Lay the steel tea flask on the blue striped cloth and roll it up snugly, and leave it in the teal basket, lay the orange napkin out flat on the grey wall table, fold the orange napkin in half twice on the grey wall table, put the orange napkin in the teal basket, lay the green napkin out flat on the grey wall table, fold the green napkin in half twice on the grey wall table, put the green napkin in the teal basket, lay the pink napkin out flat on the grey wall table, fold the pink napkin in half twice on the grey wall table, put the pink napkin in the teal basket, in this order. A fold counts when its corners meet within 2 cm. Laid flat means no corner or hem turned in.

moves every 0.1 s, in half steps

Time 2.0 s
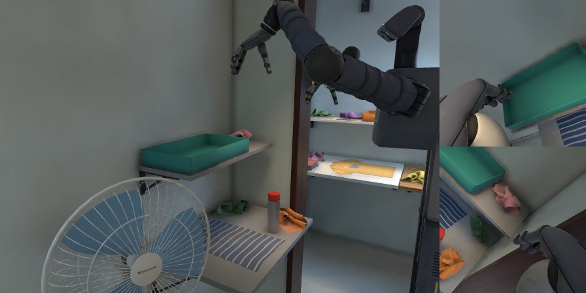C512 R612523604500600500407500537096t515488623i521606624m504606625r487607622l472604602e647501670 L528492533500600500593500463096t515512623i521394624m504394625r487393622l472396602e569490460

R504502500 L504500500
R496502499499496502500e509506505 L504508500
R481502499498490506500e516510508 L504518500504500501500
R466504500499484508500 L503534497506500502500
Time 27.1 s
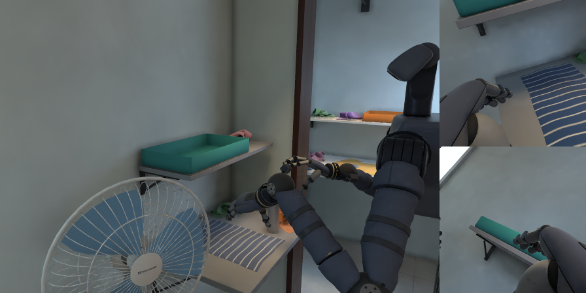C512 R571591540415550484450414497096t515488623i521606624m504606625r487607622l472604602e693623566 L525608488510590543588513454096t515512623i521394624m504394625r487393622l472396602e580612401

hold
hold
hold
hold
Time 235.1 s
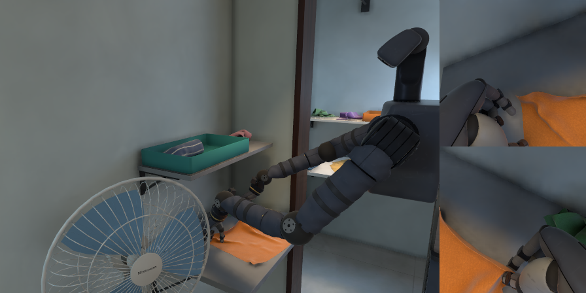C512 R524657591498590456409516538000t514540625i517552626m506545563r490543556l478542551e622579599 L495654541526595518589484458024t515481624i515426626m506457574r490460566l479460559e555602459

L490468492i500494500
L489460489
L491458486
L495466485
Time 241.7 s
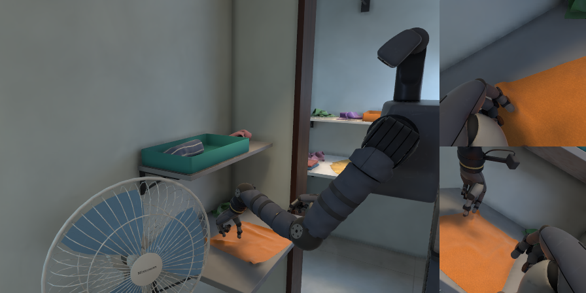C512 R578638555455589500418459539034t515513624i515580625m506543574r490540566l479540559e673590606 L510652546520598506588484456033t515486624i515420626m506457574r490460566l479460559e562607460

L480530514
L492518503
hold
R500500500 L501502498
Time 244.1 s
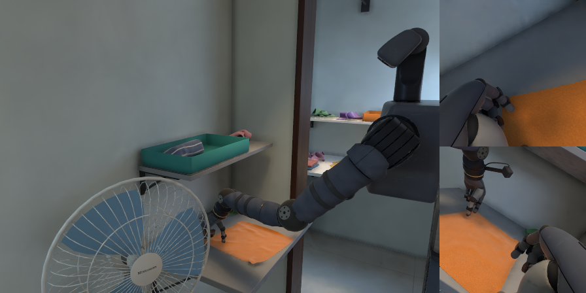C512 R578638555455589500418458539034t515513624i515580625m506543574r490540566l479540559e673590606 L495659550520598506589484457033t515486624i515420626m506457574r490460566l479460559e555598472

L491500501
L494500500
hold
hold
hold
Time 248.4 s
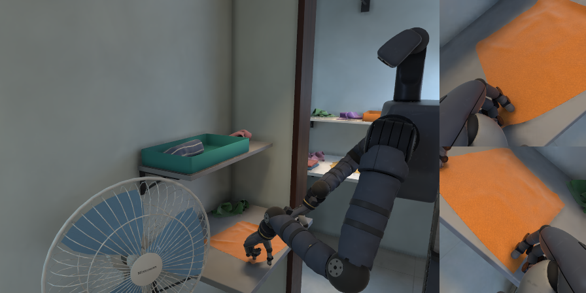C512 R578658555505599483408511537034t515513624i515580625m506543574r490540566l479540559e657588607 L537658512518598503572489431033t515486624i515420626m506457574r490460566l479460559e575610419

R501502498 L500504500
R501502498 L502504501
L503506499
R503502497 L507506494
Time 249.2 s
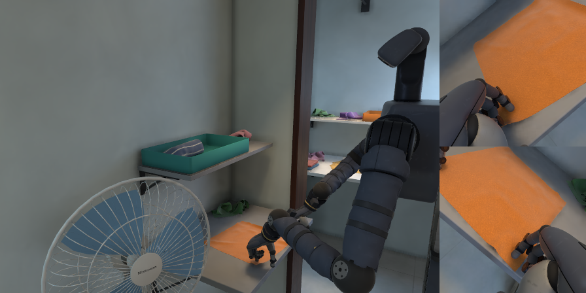C512 R579659554504599483408510537034t515513624i515581625m506543574r490540566l479540559e658589607 L540659510517598504572490431034t515486624i515418625m506457574r490460566l479460559e578610416

R507502494 L515504484
R506504496 L514504486
R506504496 L516504487i500502500
R507502494 L516504487
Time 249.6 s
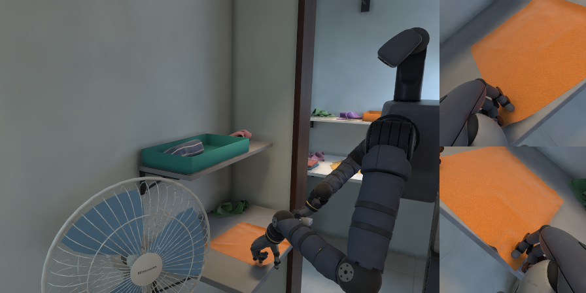C512 R580659553504599483408510537034t515513624i515581625m506543574r490540566l479540559e658589606 L543659508517598504572490431034t515487624i515419625m506457574r490460566l479460559e580609413

R507504494i500499501 L515504484
R506504496 L515502484i500502500
R507502494 L514504486
R507502494i500498500 L514504486
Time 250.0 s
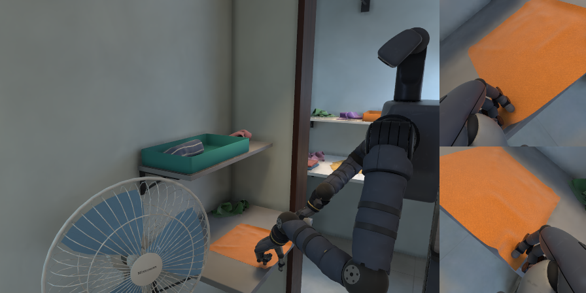C512 R582659552504599484408510537034t515513624i515581626m506543574r490540566l479540559e659590606 L546659505517598504572490431033t515487624i515420625m506457574r490460566l479460559e582608410

R507504494 L516502487
R507502494i500498500 L516504487
R507502494 L516504487
R506502496 L516502487
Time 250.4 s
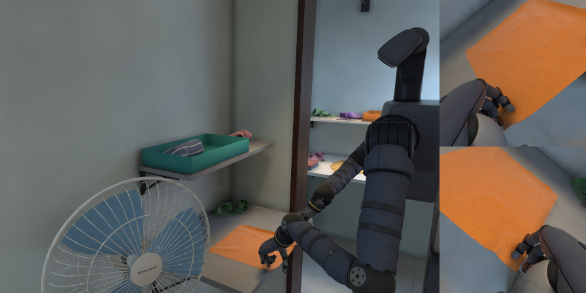C512 R583659551504599483408510537034t515513624i515580626m506543574r490540566l479540559e659590606 L550659502517598504572490431033t515487624i515420625m506457574r490460566l479460559e584607407

R506502496 L513502488i500501500
R503502497i501499499 L507502492i501500500
Ri501500499 Li501500500
Ri500501500 Li500501500
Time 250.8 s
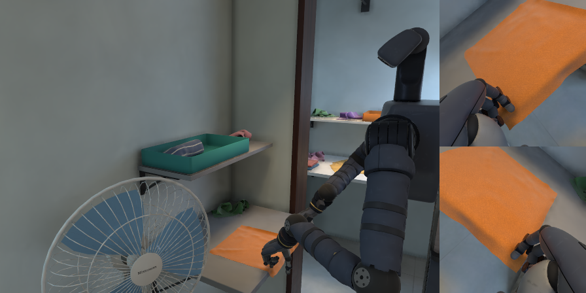C512 R584660550505598483408511537033t515513624i515579625m506543574r490540566l479540559e660591606 L551659501517598504572490431033t515487624i516420625m506457574r490460566l479460559e585607405

L501502498
hold
hold
hold
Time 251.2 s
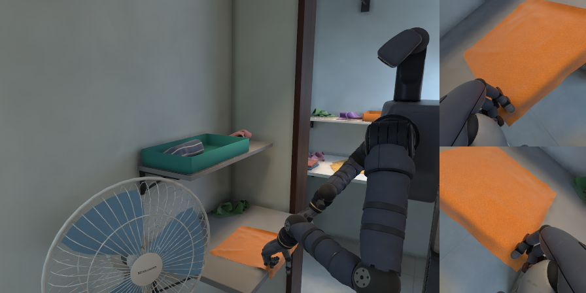C512 R584659550505598483408511537033t515513624i515580626m506543574r490540566l479540559e660591606 L552660500518598503572489431033t515487624i515421625m506457574r490460566l479460559e585607405

Li499499500
hold
R503500499503502508500 L502500501504500506500
R505502498506502517500 L503502499512498513500i500498500
R508504497508502524500 L505504498519496518500
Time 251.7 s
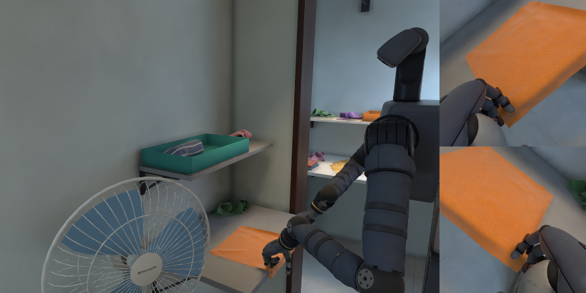C512 R584660550498599486408504538033t515513624i515580626m506543574r490540566l479540559e662592605 L552660500513599507573495431033t515487624i514421625m506457574r490460566l479460559e588606403

R506506496510504525500 L505506498521496519500
R503506497510504525500 L505508498519496518500
R503508497509502527500 L503508497518496520500
R503508499509502527500e525516484 L503508499521498519500
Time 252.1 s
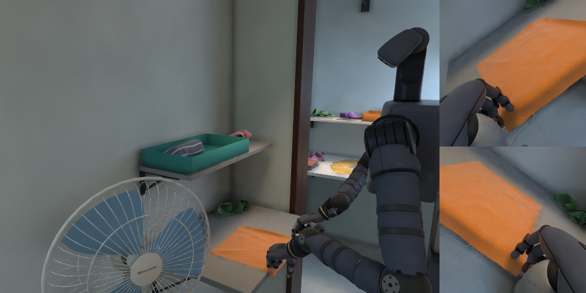C512 R584661550478597493410483540033t515513624i515580626m506543574r490540566l479540559e669596601 L552661500498598522574516435034t515487624i515419625m506457574r490460566l479460559e600606399

R503508497510504525500e520516482 L503508499521498519500i500501500
R503508497510504525500e519516479 L503508499518496520500
R503510497510504525500 L503508497518496520500
R503510499510502525500 L503510499521496519500
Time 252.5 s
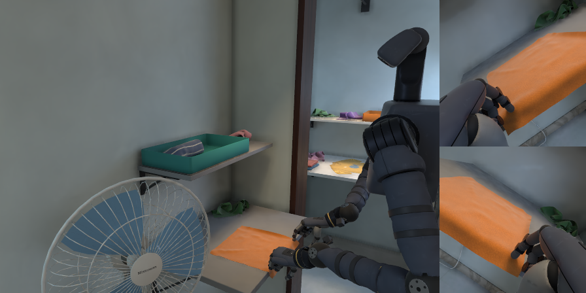C512 R584662549460592500416463540033t515513624i515580626m506543574r490540566l479540559e674599597 L552663501484592536571536440033t515487624i515420625m506457574r490460566l479460559e614607400

R500508500509502527500 L502510501521496519500
R501508498507504526500 L502508501519496518500
R501508498508504524500 L502508501519496518500
R498508499510504525500 L500510500518498520500
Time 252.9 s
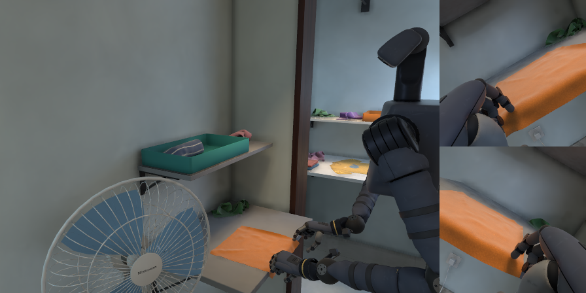C512 R583664549443582507426445539033t515513624i515580626m506543574r490540566l479540559e676603592 L552664501470582549566554449033t515487624i515420625m506457574r490460566l479460559e629608409

R498510499510502525500 L502510501518498520500
R498506499508502518500 L502506501514498514500
L500502500507498505500
R500500500501500503500
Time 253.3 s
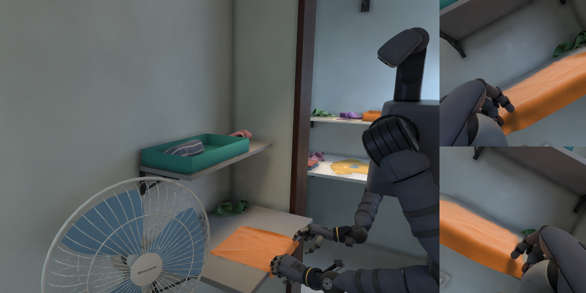C512 R583665549433573512435434537033t515513624i515580626m506543574r490540566l479540559e676606588 L552665502462574556561565455033t515487624i515420625m506457574r490460566l479460559e636609417

hold
hold
R499500502i500501500 L499500502502500501500t500501500i500499500
R494500504t500496500i500505500 L495500502503500503500t500504500i500496500
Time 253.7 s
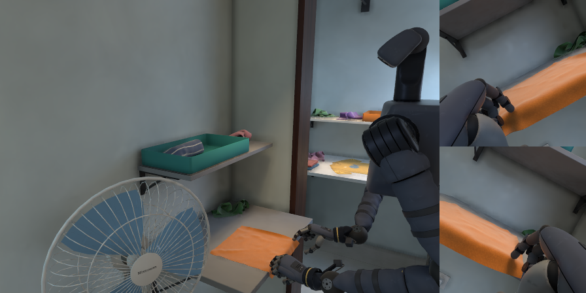C512 R583665549432573512435434537034t515513624i515580626m506543574r490540566l479540559e676606588 L552665502462573556561566456033t515487624i515420625m506457574r490460566l479460559e636610417

R488500508501502503500i500504500 L488500504504498506500
R487500512500502504500t500493500i500507500 L485502505506498507500t500507500i500493500
R487500512500500504500t500496500i500503500 L487502506508498507500t500503500i500497500
R487500512501500503500t500492500i500507500 L486500508508498507500t500508500i500492500
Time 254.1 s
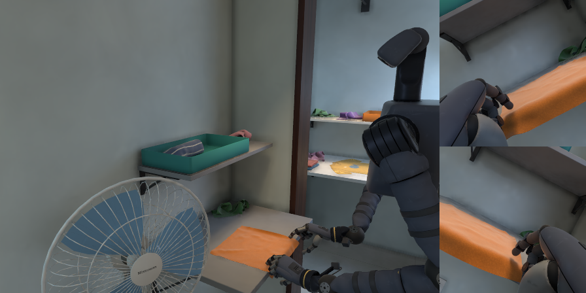C512 R580665552431571513437432537043t515507624i515587626m506543574r490540566l479540559e675606588 L549665503458569559558571460043t515493624i515413625m506457574r490460566l479460559e636611421

R486500509501500503500t500496500i500504500 L486500508506498507500t500503500i500497500
R486500509t500495500i500505500e486500503 L486500508505500504500t500505500i500495500
R486500509e485500505 L484500509
R485500511501502503500 L483500511502500501500
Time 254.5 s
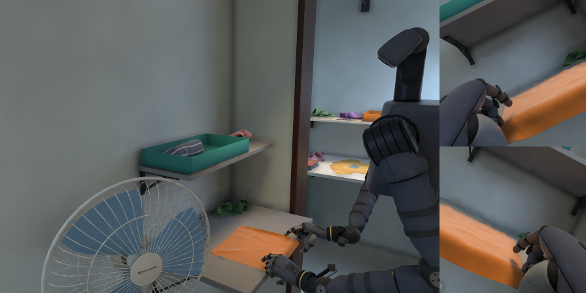C512 R577665554430570513438431537052t515501624i515592626m506543574r490540566l479540559e672606589 L545665505455565561556574462051t515498624i514408625m506457574r490460566l479460559e633613424

R485500511 L483500511t500501500
R485498511 L483498511501498503500
R486498509 L483498511t500501500
R484500509 L485500511502500501500
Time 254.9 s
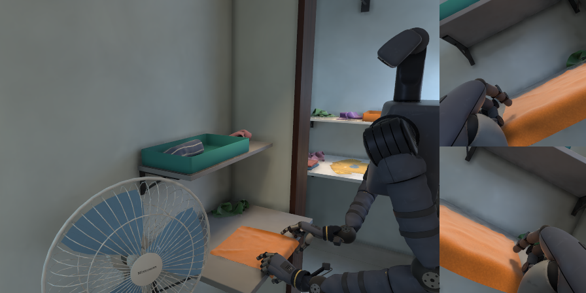C512 R573664556429569514439430537052t515501624i515593626m506543574r490540566l479540559e670606589 L541665507454564561555575464052t515499624i514407625m506457574r490460566l479460559e631615427

R486500509t500502500i500499500 L486498509502500501500t500499500i500501500
R494498504t500504500i500497500 Lt501494501i501505501m500500499r500500499
R503498499t500503500i500499500 L500498500t500497500i500503500m500499500r500499500
R505496498t500502500i500499500 L503496497t500496500i500504500
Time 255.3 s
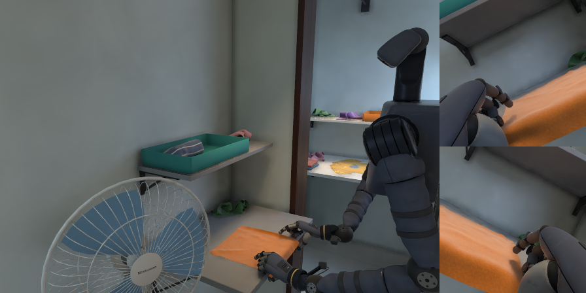C512 R572664557429569514439430537048t515504624i515591626m506543574r490540566l479540559e670606589 L540665508454563562555575464047t515496625i515411626m506457574r490460566l479460559e629616428

R505496498t500506500i500494500m500500498r500501498l500500499 L505496498t500489500i500510500m500500497r500499498l500500498
R506498496t500503500i500497500m500500501r500501500l500499500 L506498496t500499500i500501500m499500500r500501500l500501500
R506500496t500503500i500497500m500500501r500500501 L507498494t501492500i501508500m500500499r500500499l500500499
R506500496t500502500m500500501r500500501l500500501 L508498495t500502500i500498500m500500502r500500501l500500501
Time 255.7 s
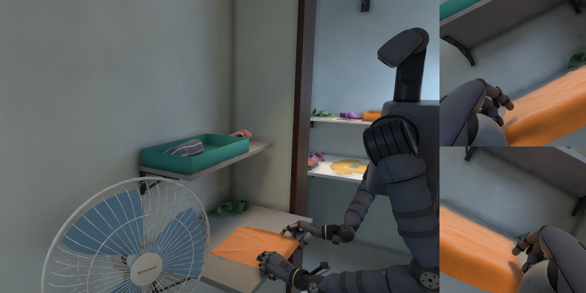C512 R573664557429569514439430537043t515507624i515587626m506543574r490540566l479539559e671606589 L541664507454563562555575464039t515490625i515416626m506456573r490460565l478461559e631615427

R508498495t500506500i500494500m500500498r500500498l500501499 L508500495t500499500i500501500
R508498495t500503500i500497500m500501500r500500501l501500500 L508498495
R506500496t500503500i500497500m500500501r500500501 L508498495t500498499i500502499
R505498498t500502500i500498500m500500501r500500501 L507500494t500497500i500503500l501500500
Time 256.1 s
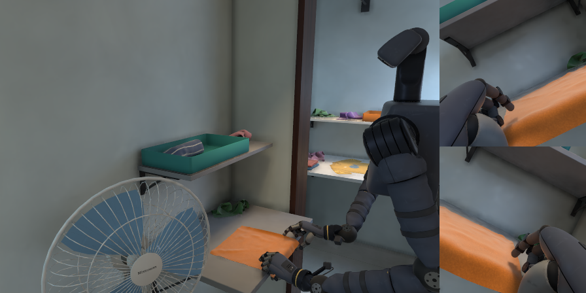C512 R574664556429569514439430537037t515511624i515583626m506544574r490540566l479539559e672606589 L543664506454563562555575464037t515489625i515418626m506456574r490459566l478461559e632614426

R505498498t500506499i500494499m500500498r500500498l500501498 L506498496t501488499i501512499m500500497r500500498l501500498
R505498498t500499500i500500499m500500499r499500500l499500500 L506496496t500499500i500502500m499500500r500501500l501500500
R506496496t500505500i500495500r500500499l500500499 L508496497t500491499i500509499m500500499r500500499l500500499
R506496496t500502500i500498500m500500501r500500501l500500501 L506496496t499501500i499498500m500500502r500500501l500500502
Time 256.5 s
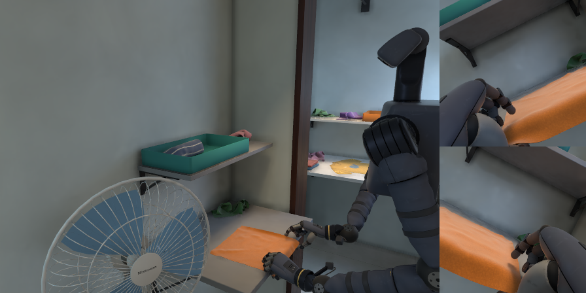C512 R576663555429569514439430537033t515514624i515580625m506544573r490540565l478539559e672606589 L544663505454563562555575464027t515483624i515425625m506457573r490460565l479461558e634613425

R506498496i500496500 L506496496t500498500i500501500l500500501
R503498497t500502500i500497500m500500501 L506496496m500500501
R503496497t500502500i500497500 L506496496t500498500i500502500
R503496497t501507499i501493499m500500498r500500498l501500498 L503496497t500496500i500504500
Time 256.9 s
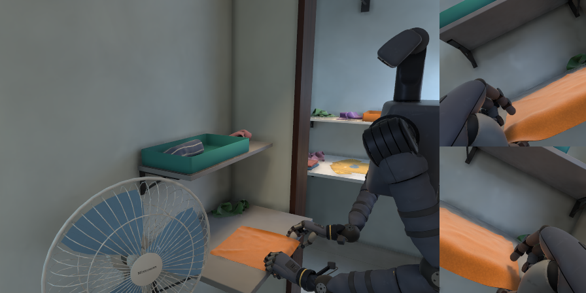C512 R576662554429569514439430537026t515518624i515575625m506543574r490540566l478539559e673606589 L545662505454563562555575464025t515481624i515426625m506457574r490460566l479461559e635613424

R505496498t500504500i500496500m500500501r500500501l501500500 L503496497t500497500i500502500
R505496498t500500501i500500501m500500501r500500501l500500501 L505496498t500496500i500504500
R503496497t500503500i500497500m500500499r500501500l500500501 L505496498t500489498i501511498m500500497r500500498l500500498
Rt500501500i500499500m500501500r500500501 L503496499t500498500i500503500m500499500r499500500l500501500
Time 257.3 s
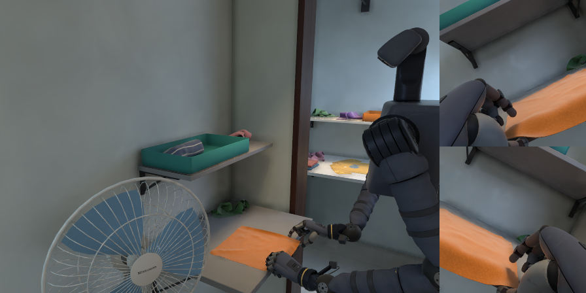C512 R577662554429569514439430537022t515521625i515572626m506543574r490540566l479539560e674606589 L546661504454563562555575464016t515475624i516432625m506457573r490460565l479461559e636612423

Rt500504499i500496499m500501500r500500499 Lt499503500i499498500m500500501r500500501l500500501
Rt499500500i499501500m500500501r500499500 Lt500506501
R500500500
hold
Rt500499500
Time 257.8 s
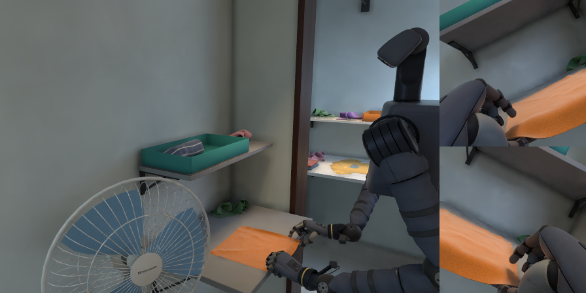C512 R578661554429569514439430537019t515523624i515571625m506544574r490540566l479539559e674606589 L546661504454563562555575464019t515477624i515430625m506457574r490460566l479461560e636612423

R500500500501500503500t501500500 Lt500499500i500499500
R500498500502500505500t501505499i501495499m500500499r500501499l500500499 L500498500501500503500t500494499i500503500m500500499r500500499l500500499
R501494498502500505500t500502500i500498500m500500501r500501500l500499500 L499494497503500503500t500498500i500502500m500499500r499500500
R501492498502500507500t500502500i500498500m500499500l501500500 L499494497503500503500t500496500i500503500m500500499r500500499
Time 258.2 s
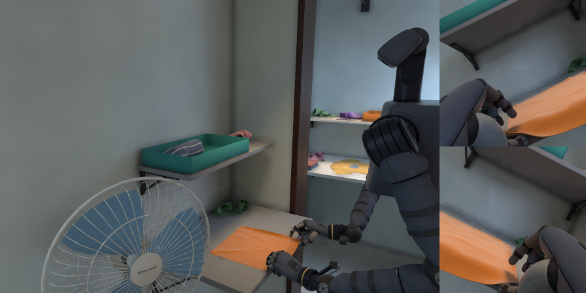C512 R577660554427566515442427536016t515525624i515569625m506543574r490541565l479539559e674606589 L546660504453562563554577465016t515474624i515431625m506456574r490460566l478461559e636612423

R501492498503500508500m500500501r500500501l500500501 L500494500503500503500t500500501i500501500m500500501r500500501
R500494500503502508500t500502500i500498500m500500499l500501500 L499494502503498503500t500497500i500503500m500501500r500500499
R499492502502502507500m500501500l500500501 L497494503503498503500t499500500i500501500m500500501r500500501l501500501
R497492503502500505500t500502500i500497500l501500500 L497494503503500503500t500496499i500503500m500499500r500500499l501500500
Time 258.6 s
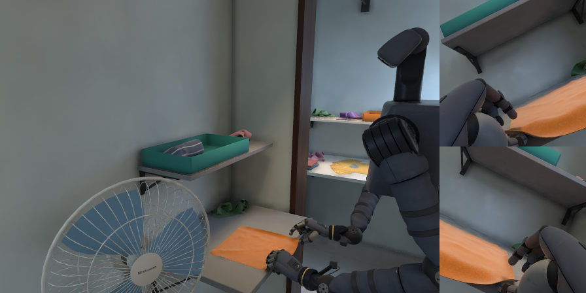C512 R577659554423562517446423535014t515527624i515567625m506544574r490540566l479539560e674607588 L546659504450559564552579467013t515473624i515433625m506457574r490460566l479461559e637612424

R497492503502500505500t500500501i500499500m500500501e492498503 L497492503503500503500t500501500i500500501m500499500r500500501
Rt500503500i500497500m499500500r500500499l500500499
R500498500t499500500i499500500m500500501r500499500
Rr499500500 Li500500499
Ri500501500r500500501
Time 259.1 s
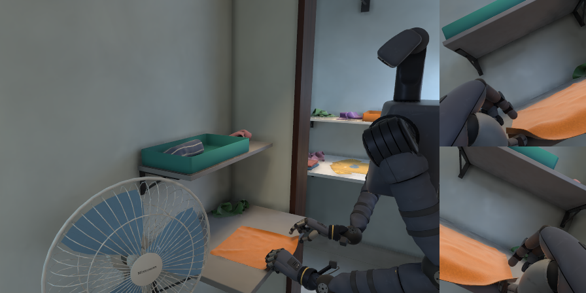C512 R577658554422560518447422534013t515527624i515566625m506544575r490540566l479539559e673606588 L545658504450558564551580468014t515473624i515433625m506456574r490460567l479461559e637612425

Rt500499500l500500501
Rt500503500i500497500 Lt500497500i500503500
R503500499t500504499i500496499m500500499r500500499l501500500 L501502498r500500499
R504502500501502498500t500503500i500498500r500500499 L501504496499500497500i500501500
R503504499499502497500t501500500 L503504497497500497500t500496500i500504500
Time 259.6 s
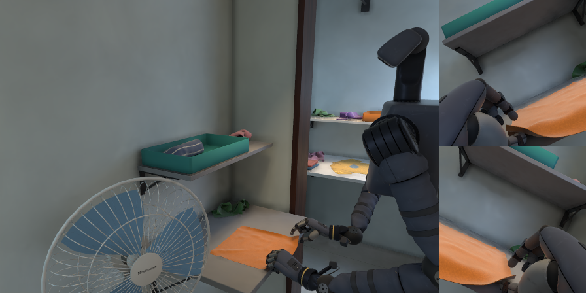C512 R578658554423561518447423535008t515530624i515564625m506544574r490540566l479539559e673606588 L546659504450559564552579468010t515470624i516435625m506456574r490460566l479461559e637612425

R501504496499500497500t501503499i501497499m500500499r500500499l500500499 L503502499495500496500t500498500i500502500
R501504496499500497500t500502500i500498500m500500501r499500500l500500501 L503502499t500494499i500506499m500500498r500500498l500500499
R503504499499500497500t500503501i500497501m500500501r500500501l500500501 L503502499497502497500t500496500i500504500m500500501r500500501l500500501
R503504499r500500501 L503504499497502497500m500500501r500500501l500500501
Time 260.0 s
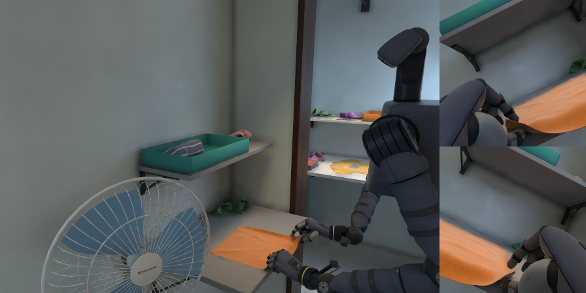C512 R578659554424563518446424535005t515533624i516562626m507543574r490540566l479539560e673607588 L546659504452562563554577465002t515465624i516441625m506456574r490460566l479461559e637612423

Rt500503500i500496500 L501504498497500497500t500498501i500503501
R501502498501500498500t500505500i501494500 Lt500496500i501504500
Rt500505500i501494500 Lt500495500i501505500
Rt500505500i501494500 Lt500495500i501506500
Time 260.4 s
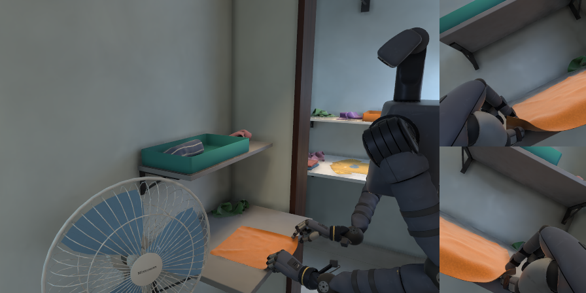C512 R578660553425563518445424535000t515538625i516555626m507544575r490540566l479539560e674607588 L546660504453563562555576464000t515461624i517445626m506456574r490460566l479461560e637611422

Rt500505500i501494499 Lt499495500
Rt499505500i500494499 Lt500494500i501506499
Rt499506500i500494499 Lt500493499i501507498
Rt500507499 Lt500493499
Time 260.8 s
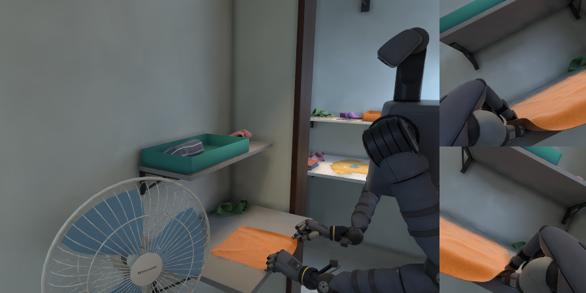C512 R578660553425563518445424535000t515540626i516553626m507544575r490540566l479539560e674607588 L546660504453563562555576465000t515459626i517446626m506456574r490460566l479461560e637611422

Rt500507499i501496499 Lt500493497i501508497m500500499r500500499l500500499
Rt501509497i501492498m500500499r500500499l500500499 Lt501489496i502512496m500500497r500500497l500500497
Rt501513495i502488496m500500497r500500497l500500497 Lt501487495i502515495
Rt502516495i503484494l501500497 Lm500500497r500500497l501499497
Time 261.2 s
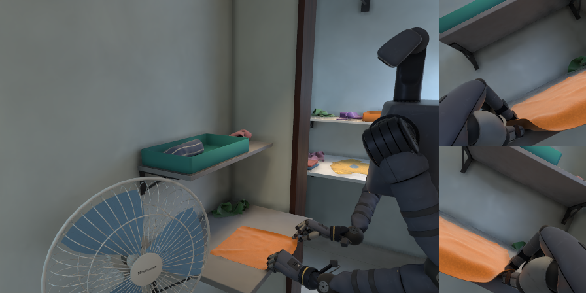C512 R578660553425563518445424535000t514540626i516553626m507544573r490540565l479539558e674607588 L546660504453563562555576465000t515460625i516448626m506456572r490460564l479461557e637611422

Rt502516495m500500497r500500497 Lm500500497r500500497l501499498
Rm500500497r500500497l501501497 Lm500500497r500500497l501499498
Rm500500497r500500497 Lm500500497r500500497l500500498
Rm500500497r500500497l500500498 Lm500500497r500500497l500500498
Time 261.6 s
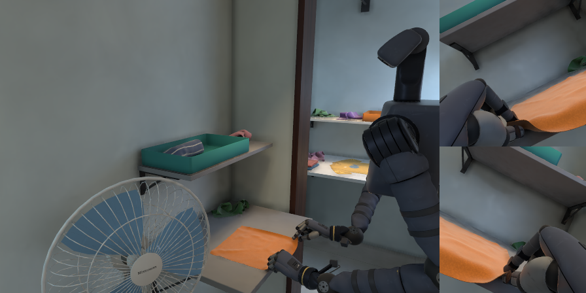C512 R578660553425563518445424535000t513541626i518552626m507544569r490540561l479540555e674607588 L546660504453563562555576465000t515460625i516448626m506456568r490460560l479460554e637611422

Rm500500497r500500497l500500498 Lm500500497l500500498
R499494502499500497500m500500497l500500498 L497494501499502497500m500500497r500499498l500499498
R494486504496498494500m500500497r500501497l500501498 L494486504496502494500m500500497r500499498l500499498
R488476508495496490500m500500497l500501498 L489476506490502492500
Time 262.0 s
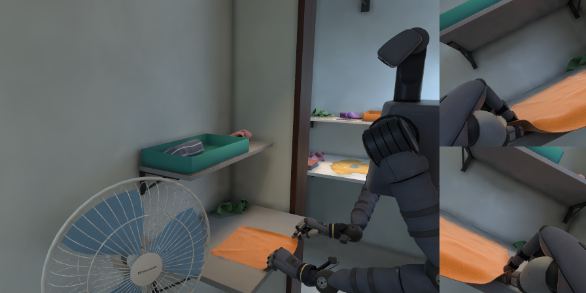C512 R577658554426566516442427536000t513541626i518552626m507544565r490540558l479540552e674606589 L546658504456566561557573462000t515460625i516448626m506456564r490459557l478459552e635611420

R483468511493496484500m500501498 L483466511487504489500m500499498r499499499l500499499
R478464513492496482500m500501498r499501499l500501499 L478462513488504487500
R473464513491496484500 L475462514488502487500r500499499
R473466515491498484500r500502499 L473466515488502487500r500498499
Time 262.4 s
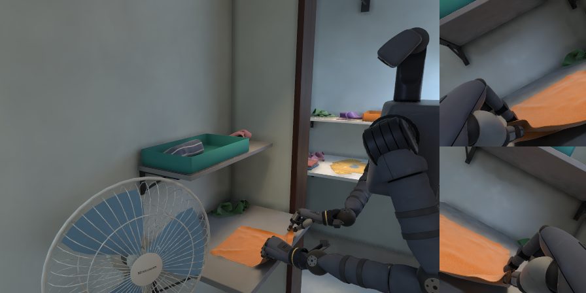C512 R573650557435576510432437538000t513541625i518552626m507545563r490541556l478542551e674601595 L541650507464575555563563454000t515460625i516448626m506455563r490458556l478458551e625611411

R472466517493498484500e482476530 L472468517488502487500
R469470518493498484500 L471470519488502487500
R467472519493498484500 L469472518490502487500e402492477
R466476521493498484500 L467474517491502486500e399488484
